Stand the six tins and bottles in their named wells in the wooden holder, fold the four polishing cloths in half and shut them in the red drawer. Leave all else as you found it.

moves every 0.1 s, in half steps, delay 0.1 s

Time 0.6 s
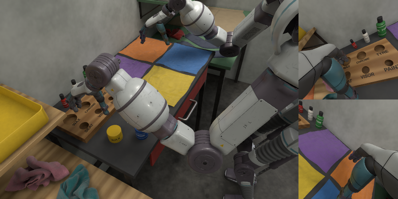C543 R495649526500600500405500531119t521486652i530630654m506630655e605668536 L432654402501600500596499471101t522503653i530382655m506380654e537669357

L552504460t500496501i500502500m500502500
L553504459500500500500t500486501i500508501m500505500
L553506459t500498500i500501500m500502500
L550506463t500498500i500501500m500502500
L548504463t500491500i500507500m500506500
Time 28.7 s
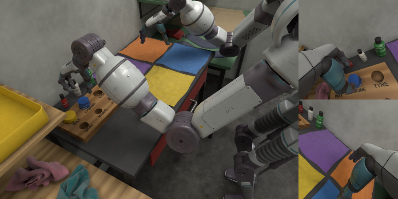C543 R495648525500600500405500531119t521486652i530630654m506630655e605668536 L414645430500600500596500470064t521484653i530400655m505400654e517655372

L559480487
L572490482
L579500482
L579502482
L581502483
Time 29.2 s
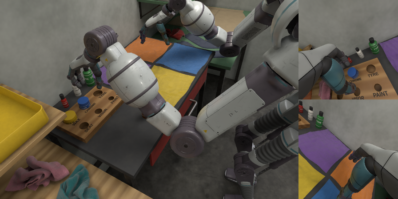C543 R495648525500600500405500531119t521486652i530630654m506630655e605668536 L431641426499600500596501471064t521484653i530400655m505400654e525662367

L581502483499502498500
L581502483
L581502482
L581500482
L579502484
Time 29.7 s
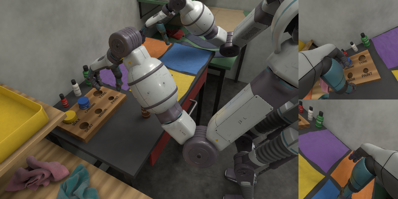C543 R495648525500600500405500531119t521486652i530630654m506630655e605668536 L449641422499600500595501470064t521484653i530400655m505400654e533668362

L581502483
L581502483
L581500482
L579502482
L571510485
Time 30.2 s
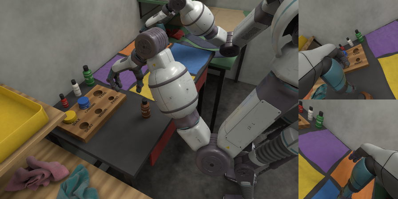C543 R495648525500600500405500531119t521486652i530630654m506630655e605668536 L470641418499600500595501470064t521484653i530400655m505400654e544674358

L561522486
L540540492
L518556496
L506564500
L502560499
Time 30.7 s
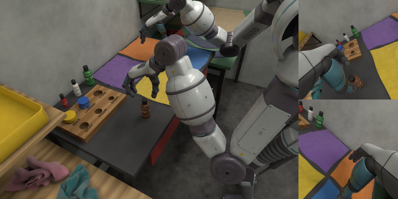C543 R495648525500600500405500531119t521486652i530630654m506630655e605668536 L483648415500600500595500470064t521484653i530400655m505400654e557679352

L500550500
L498540501
L500532500
L500524500
L500518500
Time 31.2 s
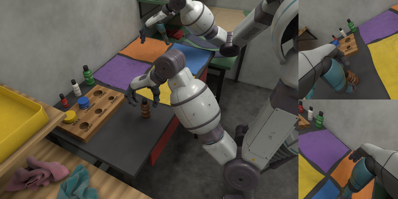C543 R495648525500600500405500531119t521486652i530630654m506630655e605668536 L483660415500600500595500470064t521484653i530400655m505400654e567682348

L500510500
L500506500
hold
hold
hold
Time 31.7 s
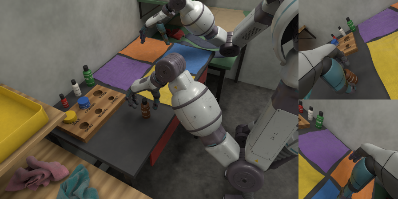C543 R495648525500600500405500531119t521486652i530630654m506630655e605668536 L483663415500600500595500470064t521484653i530400655m505400654e570682347

Lt500496500i500504500m500503500
Lt500495500i500505500m500505500
Lt500495500i500505500m500505500
Lt500496500i500505500m500505500
Lt500496500i500505500m500505500
Lt500496500i500505500m500505500
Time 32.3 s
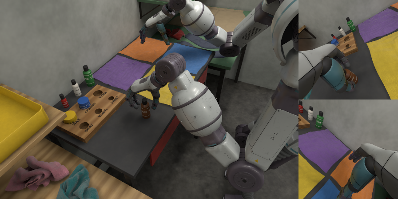C543 R495648525500600500405500531119t521486652i530630654m506630655e605668536 L483663415500600500595500470050t522478653i530408655m506407654e570682347

Lt500496500i500506500m500505500
Lt500496500i500506500m500505500
Lt500496500i500506500m500505500
Lt500496500i500506500m500505500
Lt500495500i500506500m500505500
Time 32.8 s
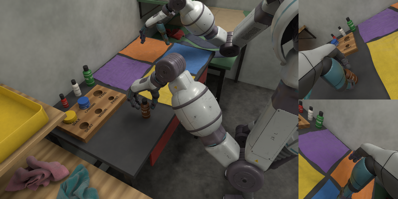C543 R495648525500600500405500531119t521486652i530630654m506630655e605668536 L483663415500600500595500470035t522472653i529417655m506415654e570682347

Lt499495500i500506500m500505500
Lt499495500i500506500m500505500
Lt500499500i500501500m500501500
Lt501492498i500504498m500502499
Lt501486496i500507497m500504498
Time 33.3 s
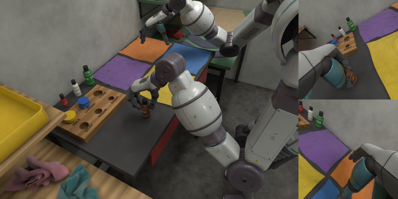C543 R495648525500600500405500531119t521486652i530630654m506630655e605668536 L483663415500600500595500470029t522470654i530422655m505418655e570682347

Lt501482496i500510497m501506498
hold
Li500511497m501507498
Lt501489497i500507498m500505498
hold
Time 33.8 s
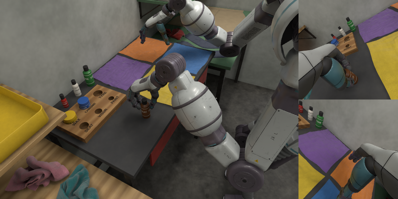C543 R495648525500600500405500531119t521486652i530630654m506630655e605668536 L483663415500600500595500470026t522468653i530423654m506419655e570682347

hold
L500496500
L500490500
L500482500
L500478500
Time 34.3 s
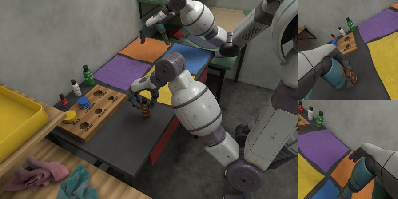C543 R495648525500600500405500531119t521486652i530630654m506630655e605668536 L483661415500600500595500470027t522468653i530423654m506419654e569682348

L500468500
L500460500t501486497i499508498m500505498
L498450501t501485497m500506498
L493446498t501483496i499510497
L476456494m501507498
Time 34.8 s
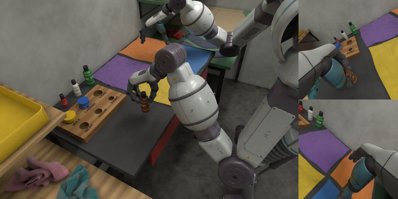C543 R495648525500600500405500531119t521486652i530630654m506630655e605668536 L483651415500600500595500470026t522468653i530423655m505419654e559680351

L458472490
L441488485
L432496482500498500500
L427498482
L428498483
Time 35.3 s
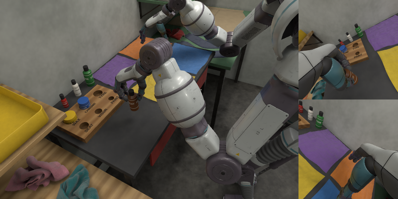C543 R495648525500600500405500531119t521486652i530630654m506630655e605668536 L470647412501600500596499470026t522468653i530423655m506419655e551676352

L430500483
L430500483
L427498482
L427498482
L429500481
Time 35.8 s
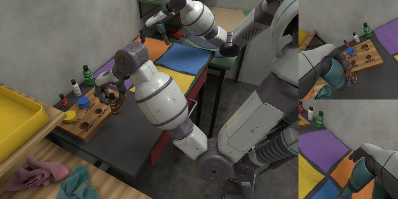C543 R495648525500600500405500531119t521486652i530630654m506630655e605668536 L449647407501600500595499470026t522468653i530423655m506419655e540670351

L429500481
L430498483
L428498483
L428498483
L432500482
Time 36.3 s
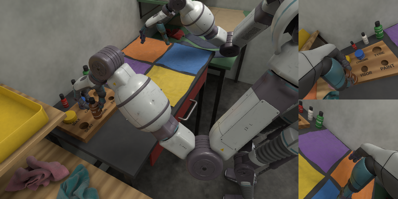C543 R495648525500600500405500531119t521486652i530630654m506630655e605668536 L431647402501600500595499470026t522468653i530423655m506419655e531664351

L439504484
L448508487
L465518491
L482524496
L493526498
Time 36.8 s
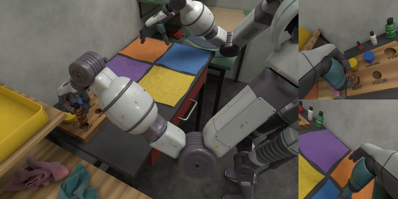C543 R495648525500600500405500531119t521486652i530630654m506630655e605668536 L420650399501600500596499470026t522468653i530423655m506419655e526660351

L500522500
L500516500
L500512500
L500506500
hold
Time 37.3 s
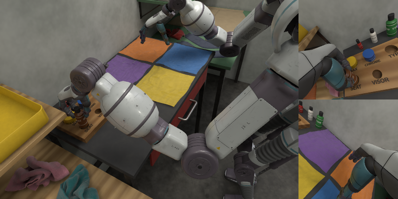C543 R495648525500600500405500531119t521486652i530630654m506630655e605668536 L419655399500600500596500470026t522468653i530423655m506419655e529662350

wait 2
L501502502
L501504504
L499506504t502484496m500507497
L499504503
L500506500
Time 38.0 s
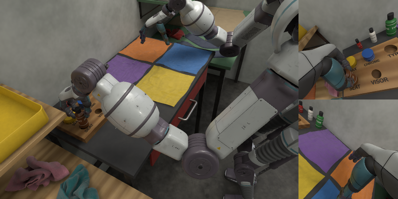C543 R495648525500600500405500531119t521486652i530630654m506630655e605668536 L419655400500600500596500470026t522468653i530423655m506419655e529662351

L502510499
L500512500
L500512500
L500512500
L500512500
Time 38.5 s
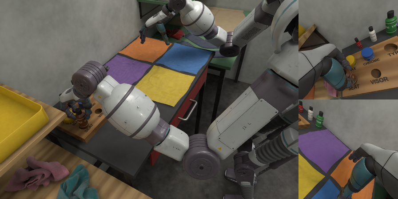C543 R495648525500600500405500531119t521486652i530630654m506630655e605668536 L419658400500600500596500470026t522468653i530423654m505419654e530663351

L500510500e506508506
L500510500
L501512502
L500510500
hold
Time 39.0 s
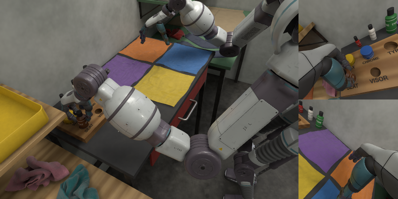C543 R495648525500600500405500531119t521486652i530630654m506630655e605668536 L419661400500600500596500470026t522468653i530423654m505419654e532665351

L500502500
hold
hold
Lt500492499i500505499m500503499
Lt501500500i500501500m500501500
Lt500501500i500499500m500499500
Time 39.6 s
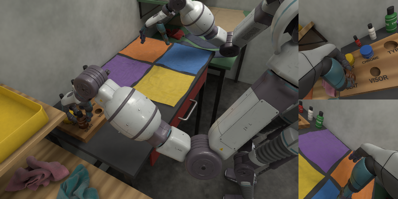C543 R495648525500600500405500531119t521486652i530630654m506630655e605668536 L419661400500600500596500470028t522469653i530423655m505419654e532665351

hold
Lt500500499i500499500m500499500
Li500498500m500499500
Lt500504500i500495500m500495500
Lt499509501i500488500m501490500
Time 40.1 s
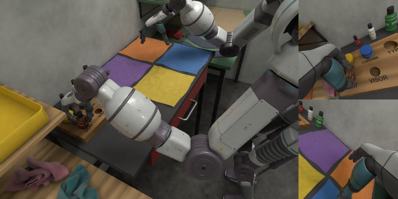C543 R495648525500600500405500531119t521486652i530630654m506630655e605668536 L419662400500600500596500470031t522471653i530421655m505417654e532665351

Li500488500
Lt500504500
Lt500499500m500499500
hold
hold
hold
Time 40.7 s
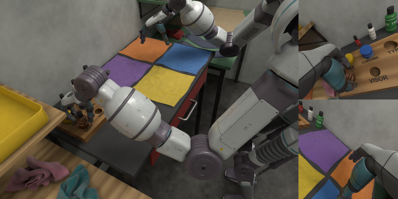C543 R495648525500600500405500531119t521486652i530630654m506630655e605668536 L419662400500600500596500470048t522477654i530408655m506408655e532665351

L500496500
L500492500
L500484500
L500480500
L500470500
L502462499
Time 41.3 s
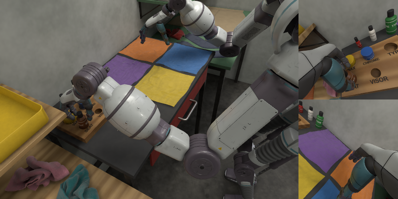C543 R495648525500600500405500531119t521486652i530630654m506630655e605668536 L419658400500600500596500470048t522477654i530408655m506408655e530664351

L502450499
L500444500
L498440501
L493442505500496500500
L485458516500490500500
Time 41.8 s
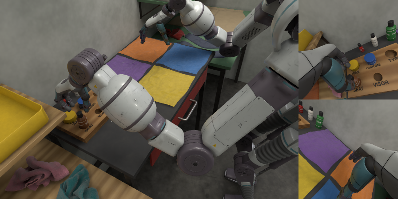C543 R495648525500600500405500531119t521486652i530630654m506630655e605668536 L419643400500600500596500471048t522477654i530408655m506408655e523658353

L477480530500482500500
L472496540500478500500
L469500543500476500500
L468500541500474500500
L468500541501474502500
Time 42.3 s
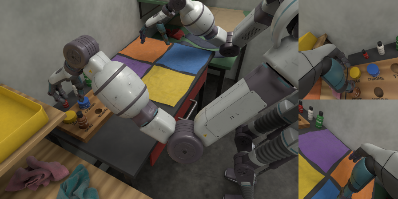C543 R495648525500600501405500531119t521486652i530630654m506630655e605668536 L411641409501600500600500490048t522477654i530408655m506408655e517654363

L466502542501474502500
L466502542500474500500
L466500542498474501500
L469500543498474501500e477472536
L469502543501474502500e473466520
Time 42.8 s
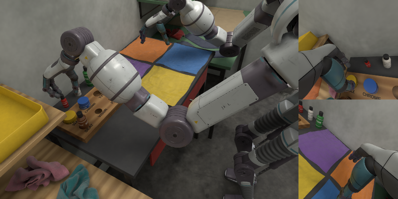C543 R495649526500600500405500531119t521486652i530630654m506630655e605668536 L403641420501600500599499514048t522477654i530408655m506408655e511649375

L468502541501474502500e472466523
L468502541500474500500e472464527
L468502541500476500500e471460525
L467504539501478502500e477462530
L470514534501480502500e485474535
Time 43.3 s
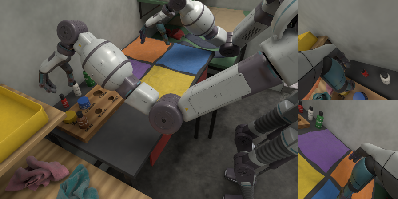C543 R495648526500600501405500531119t521486652i530630654m506630655e605668536 L395641429500600500594500534048t522477654i530408655m506408655e505641380

L474530528500486500500
L480542520
L483542512
L486538509
L489530506
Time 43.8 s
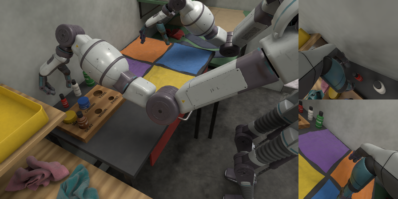C543 R495648525500600500405500531119t521486652i530630654m506630655e605668536 L389651435501600500591499542048t522477654i530408655m506408655e503637388

L493522505
L495516504
L497510503
hold
L500502500
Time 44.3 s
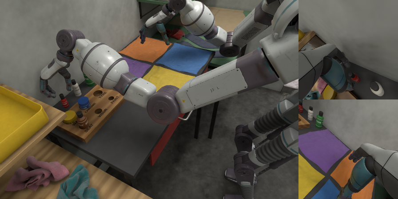C543 R495648525500600500405500531119t521486652i530630654m506630655e605668536 L388655436500600500591500541048t522477654i530408655m506408655e504638388

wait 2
L498502501
L498504501
L498508501
L498510501
L496512501
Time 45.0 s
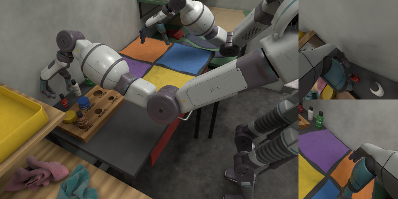C543 R495648525500600500405500531119t521486652i530630654m506630655e605668536 L388655436500600500591500541048t522477654i530408655m506408655e504638389

L496512501
L498512501
L498512501
L498512501
L499512503
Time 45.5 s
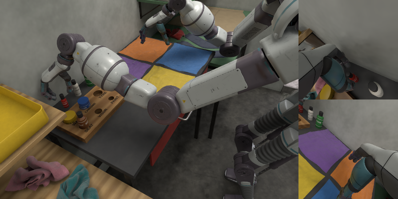C543 R495648525500600500405500531119t521486652i530630654m506630655e605668536 L387658437500600500591500541048t522477654i530408655m506408655e504638389

L499512503
L498512501
L498512501500498500500
L498512501
L500512500
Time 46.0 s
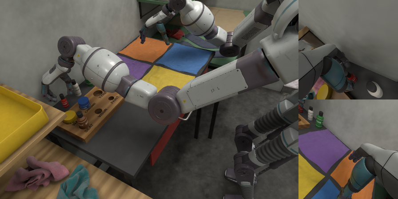C543 R495648525500600500405500531119t521486652i530630654m506630655e605668536 L386662437500600500591500542048t522477654i530408655m506408655e505639389

L500512500
L500514500
L500512500
L500512500
L500512500
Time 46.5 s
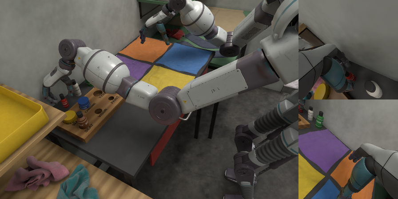C543 R495648525500600500405500531119t521486652i530630654m506630655e605668536 L386665437500600500591500542048t522477654i530408655m506408655e506640389

L500512500
L500512500
L498508501
hold
hold
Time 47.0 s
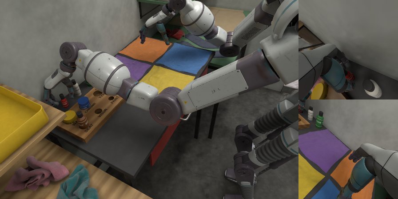C543 R495648525500600500405500531119t521486652i530630654m506630655e605668536 L386668437500600500591500542048t522477654i530408655m506408655e506641389

hold
Lt500496500i500503500m500503500
Lt500494500i500505500m500505500
Lt500494500i500505500m500505500
Lt500495500i500505500m500505500
Lt500495500i500505500m500505500
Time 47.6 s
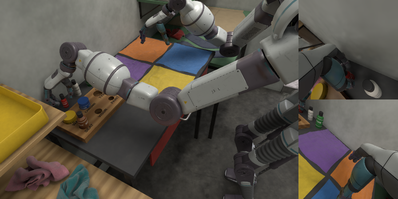C543 R495648525500600500405500531119t521486652i530630654m506630655e605668536 L386668437500600500591500542036t522470654i530414655m506413655e506641389

Lt500495500i500505500m500505500
Lt500495500i500505500m500505500
Lt499495500i500505500m500505500
Lt499495500i500505500m500505500
Lt500495500i500505500m500505500
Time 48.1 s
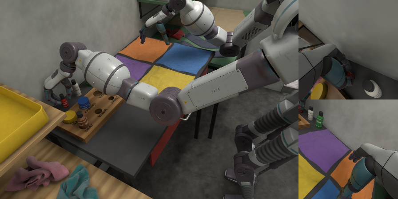C543 R495648525500600500405500531119t521486652i530630654m506630655e605668536 L386668437500600500591500542021t521463654i530422655m506421655e506641389

Lt500498500i500506500m500502500
Lt500500499i500506500m500500499
Li500506499m500500499
Lt500493498i500502499m500503499
Lt501488497i500503498m500504499
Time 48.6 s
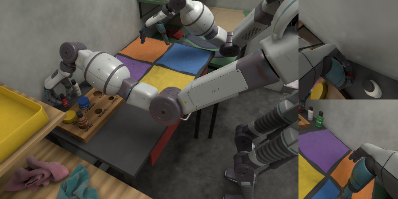C543 R495648525500600500405500531119t521486652i530630654m506630655e605668536 L386668437500600500591500542017t521463653i530428655m506423654e506641389

Lt501489498i500502499
Lt501490498i500505499m500504499
Lt501489497i500506498
Lt501490498
Lm500505498
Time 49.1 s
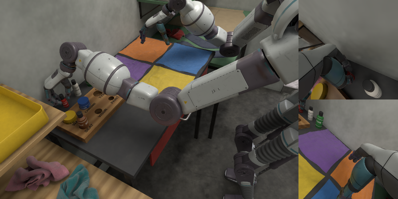C543 R495648525500600500405500531119t521486652i530630654m506630655e605668536 L386668437500600500591500542014t522460653i530428654m505422655e506641389

hold
hold
L500496500
L500492500
L500484500
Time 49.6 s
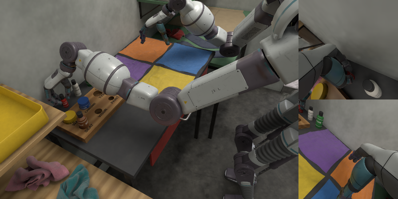C543 R495648525500600500405500531119t521486652i530630654m506630655e605668536 L386667437500600500591500542014t522460653i530428654m505423655e506640389

L502478499
L502468499
L502460499
L500448500500502500500
L503442501t500490497m501506498
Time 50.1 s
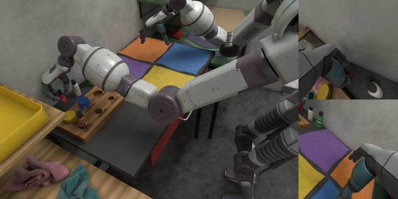C543 R495648525500600500405500531119t521486652i530630654m506630655e605668536 L386658437500600500591500542014t522460653i530428654m505423655e504638390

L509440501e487482494
L517446500
L536464500
L554482502i499504499
L567496503
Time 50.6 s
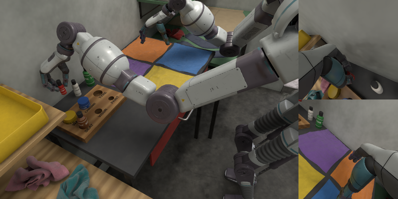C543 R495648525500600500405500531119t521486652i530630654m506630655e605668536 L392647437500600500591500541014t522460653i530428654m506423655e503637388

L571498502t500488497i499506498m501507497
L573502503t500487496i500507497
L573502503t500486496m501508497
L573502503
L573502503
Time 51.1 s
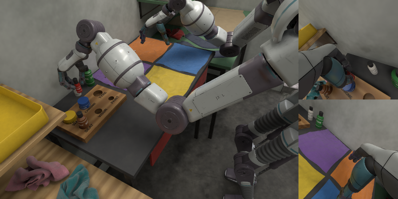C543 R495648525500600500405500531119t521486652i530630654m506630655e605668536 L410646438499600501591501541014t522460653i530428654m506423654e511648385

L573502503e527530486
L572502506
L572502504
L574504505
L572504504
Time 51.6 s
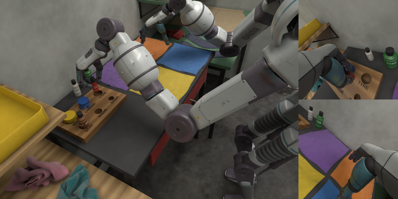C543 R495648525500600500405500531119t521486652i530630654m506630655e605668536 L431647439499600501591500541014t522459653i530428654m506423655e521658382

L566508506497500499500e546536522
L548522504e548538527
L531534504
L513542500t500488497i499505499
L502542499t500491497i499503499m500507497
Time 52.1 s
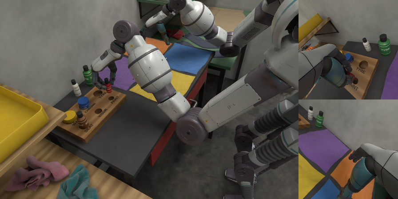C543 R495649526500600500405500531119t521486652i530630654m506630655e605668536 L442652440499600500591501541014t522460653i530428654m506423655e529665385

L497536499
L500528500
L501516502
L500510500
L500506500
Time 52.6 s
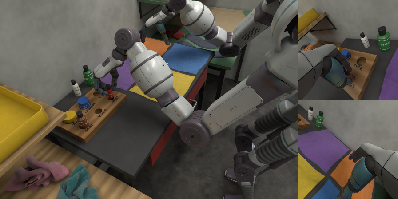C543 R495648525500600500405500531119t521486652i530630654m506630655e605668536 L442659440500600500591500541014t522460653i530428654m505423654e533668383

hold
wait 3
L501502497
L501504497
L499504498
L500506500
